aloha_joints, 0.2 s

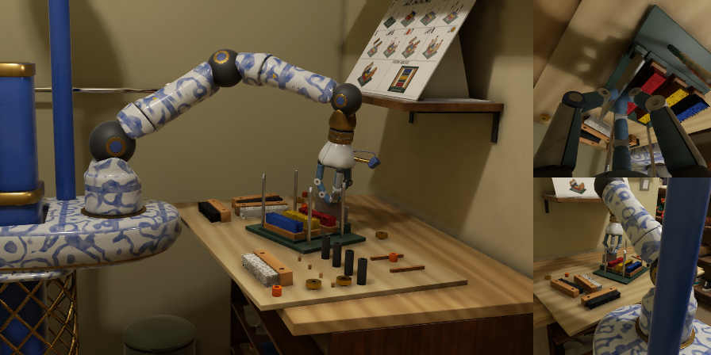R joints -7 52 -53 72 45 82 113, 574 -163 96, -5 14 -99, -93 -37 0, 1, tips 0 -15 145, 5 2 146, -6 2 146. Torso joints 518. Base. Camera 25 -1562 445, 26 95 -20, 97 -26 3
[-0.128, 0.916, -0.918, 1.254, 0.779, 1.435, 1.972, 0.01, 0.000, -0.015, 0.145, 0.005, 0.002, 0.146, -0.006, 0.002, 0.146, 0.518, 0.000, 0.000, 0.000]

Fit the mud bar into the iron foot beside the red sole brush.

[-0.144, 0.914, -0.925, 1.268, 0.774, 1.413, 1.976, 0.04, 0.000, -0.007, 0.140, -0.012, -0.007, 0.134, 0.010, -0.005, 0.135, 0.518, 0.000, 0.000, 0.000]
